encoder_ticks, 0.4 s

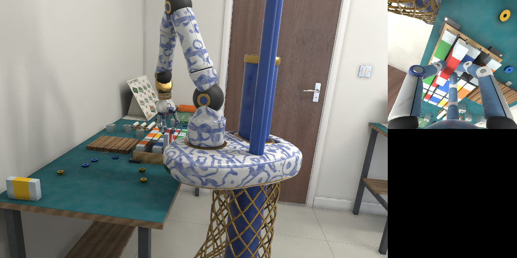R joints 47 19 -35 136 13 31 -57, 96 -295 945, -8 4 -100, 81 -58 -9, 19, tips 0 -22 147, 13 9 146, -12 9 146. Torso joints 590. Base. Camera 585 916 1342, -44 -85 -28, -89 45 5
2583,2264,1644,3601,2191,2404,1403,19,0,-22,147,13,9,146,-12,9,146,590,0,0,2048

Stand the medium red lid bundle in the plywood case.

2617,2303,1680,3605,2232,2363,1369,4,0,-11,143,13,4,145,-9,2,143,590,0,0,2048
